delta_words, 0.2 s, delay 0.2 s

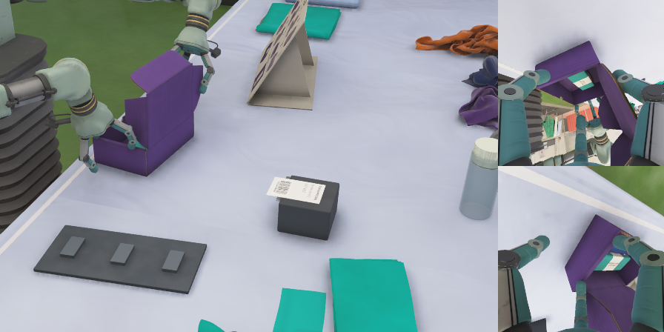R -314 784 1385, 18 91 38, 40 -42 81, 100, tips 0 -59 147, 51 30 146, -49 29 147. L -157 723 1630, -22 82 -53, 95 5 -31, 99, tips 0 58 147, 50 -29 147, -50 -29 147. Base. Camera 1656, 1 51 86, 100 -3 0

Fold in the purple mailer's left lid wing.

R down 19 tipnear 2 tipleft 2 close 2t500500500i493487501m488497500 L left 48 near 16 tipaway 2 ccw 22 tipright 2 open 1t500501500i500500500m500500500 B500500500
